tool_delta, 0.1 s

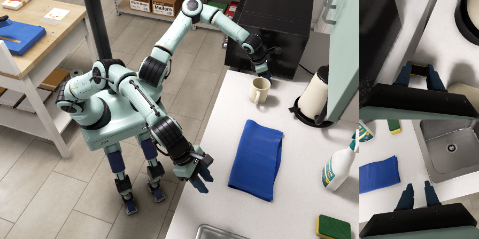R 71 795 406, 48 85 -23, -43 0 -90, 30. L 414 953 1031, 50 87 -6, -11 0 -99, 39. Camera 971, -1 77 64, 100 1 0

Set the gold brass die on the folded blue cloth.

L501500497500500500490
